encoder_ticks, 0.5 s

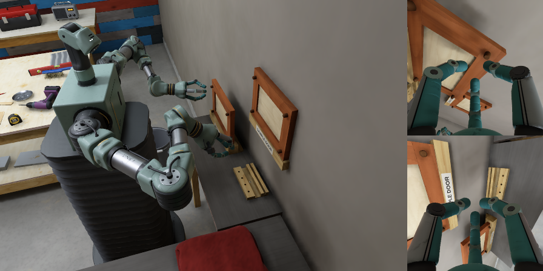R joints 91 49 -88 140 82 -108 -33, 500 -180 1089, 71 5 -70, -66 38 -64, 19, tips 0 -18 147, 15 9 147, -15 9 146. L joints 65 81 -114 136 -28 -73 19, 464 342 1017, 99 -9 -12, 14 86 48, 31, tips 0 24 146, 20 -12 146, -20 -12 146. Torso joints 416. Base. Camera 366 -965 1841, 5 76 -65, 99 -11 -5
3087,2600,1050,3636,2984,819,1672,19,0,-18,147,15,9,147,-15,9,146,2790,2965,756,3598,1725,1220,2264,31,0,24,146,20,-12,146,-20,-12,146,416,0,0,2048

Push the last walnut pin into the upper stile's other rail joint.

3088,2600,1050,3636,2985,819,1672,19,0,-18,147,14,8,147,-15,9,146,2724,2897,724,3606,1914,1058,2224,44,0,30,146,26,-15,146,-26,-15,146,416,0,0,2048
